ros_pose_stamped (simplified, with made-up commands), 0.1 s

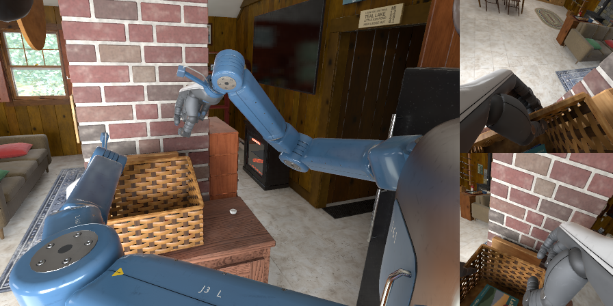R 757 -347 394, 40 7 -91, 65 -72 23, 27, tips 23 33 155, 24 100 156, 9 62 105, -14 57 94, -30 55 85. L 988 -226 160, 21 -71 -67, -79 -53 31, 11, tips 22 -46 176, 30 -77 177, 7 -80 177, -17 -82 171, -38 -77 154. Camera 282 407 617, 35 -88 -32, -93 -37 2
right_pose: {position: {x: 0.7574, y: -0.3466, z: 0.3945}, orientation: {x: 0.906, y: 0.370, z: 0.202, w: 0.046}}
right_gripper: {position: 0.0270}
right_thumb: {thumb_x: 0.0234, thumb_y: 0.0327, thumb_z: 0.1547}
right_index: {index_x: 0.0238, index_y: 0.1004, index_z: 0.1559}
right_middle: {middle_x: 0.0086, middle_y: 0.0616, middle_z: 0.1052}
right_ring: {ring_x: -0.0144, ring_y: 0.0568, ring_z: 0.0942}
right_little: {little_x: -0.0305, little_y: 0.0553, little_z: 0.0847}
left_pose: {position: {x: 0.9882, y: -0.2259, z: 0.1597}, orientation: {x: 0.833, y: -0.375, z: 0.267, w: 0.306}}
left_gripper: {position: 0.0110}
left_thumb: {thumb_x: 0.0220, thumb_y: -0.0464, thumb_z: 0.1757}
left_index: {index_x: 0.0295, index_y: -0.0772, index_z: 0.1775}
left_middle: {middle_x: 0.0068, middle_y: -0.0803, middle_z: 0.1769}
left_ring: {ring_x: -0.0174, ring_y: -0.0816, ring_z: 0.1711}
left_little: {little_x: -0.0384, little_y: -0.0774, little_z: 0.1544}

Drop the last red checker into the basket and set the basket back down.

right_pose: {position: {x: 0.7577, y: -0.3466, z: 0.3944}, orientation: {x: 0.906, y: 0.370, z: 0.202, w: 0.045}}
right_gripper: {position: 0.0273}
right_thumb: {thumb_x: 0.0230, thumb_y: 0.0320, thumb_z: 0.1547}
right_middle: {middle_x: 0.0086, middle_y: 0.0616, middle_z: 0.1053}
right_ring: {ring_x: -0.0145, ring_y: 0.0568, ring_z: 0.0942}
right_little: {little_x: -0.0309, little_y: 0.0561, little_z: 0.0839}
left_pose: {position: {x: 0.9884, y: -0.2255, z: 0.1597}, orientation: {x: 0.834, y: -0.369, z: 0.261, w: 0.316}}
left_gripper: {position: 0.0124}
left_thumb: {thumb_x: 0.0218, thumb_y: -0.0454, thumb_z: 0.1756}
left_index: {index_x: 0.0297, index_y: -0.0771, index_z: 0.1774}
left_middle: {middle_x: 0.0068, middle_y: -0.0813, middle_z: 0.1769}
left_ring: {ring_x: -0.0169, ring_y: -0.0821, ring_z: 0.1711}
left_little: {little_x: -0.0388, little_y: -0.0786, little_z: 0.1547}
